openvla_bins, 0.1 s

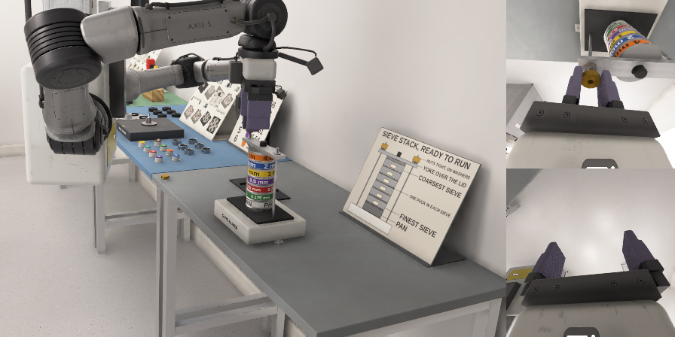R 3 -94 1097, -5 95 30, 12 30 -95, 94. L -7 -126 1851, -6 95 30, 32 30 -90, 27. Base. Camera 721, 5 -95 -30

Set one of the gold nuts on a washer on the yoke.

128 128 128 128 128 128 255 128 131 129 128 128 128 47 128 128 128
